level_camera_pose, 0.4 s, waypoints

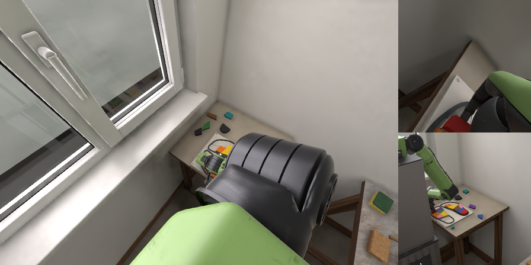R 42 811 338, 31 94 13, -75 16 64, 10, tips 15 29 124, 16 65 125, 7 44 71, -10 40 63. Base. Head -49 56. Camera 852, 0 82 57, 100 0 0
R511703334531594513425516564010t500500500i500500500m500500500r500500500 B500500500 E500500

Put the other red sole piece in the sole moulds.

R511703335531594513424516563000t500504500i500497499m500500501 E502500
